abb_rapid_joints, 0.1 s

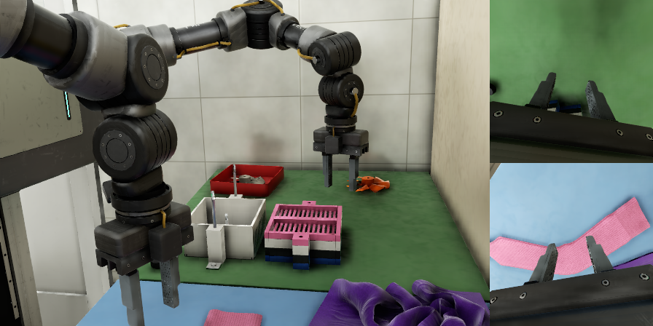R joints 110 19 -116 117 -64 8 -160, 454 -143 92, 0 0 -100, 24 97 0, 46. L joints 109 52 -124 90 -71 11 27, 530 456 74, 0 0 -100, 99 -17 0, 48. Torso joints 655. Base. Camera 800 -577 419, -42 87 -27, 90 43 -5
T_ROB_R: MoveAbsJ [109.7,18.9,-116.1,117.3,-64.4,8.0,-160.5], vmax, fine, tool0;
T_ROB_R: g_MoveTo 45.8;
T_ROB_L: MoveAbsJ [108.6,51.7,-123.7,90.1,-70.9,11.4,27.1], vmax, fine, tool0;
T_ROB_L: g_MoveTo 47.7;
Set_torso [655.4];
Set_base [0.0,0.0,0.0];

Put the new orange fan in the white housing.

T_ROB_R: MoveAbsJ [109.7,18.9,-116.1,117.2,-64.4,8.1,-160.5], vmax, fine, tool0;
T_ROB_L: MoveAbsJ [109.2,53.9,-125.8,80.6,-71.8,14.3,15.6], vmax, fine, tool0;
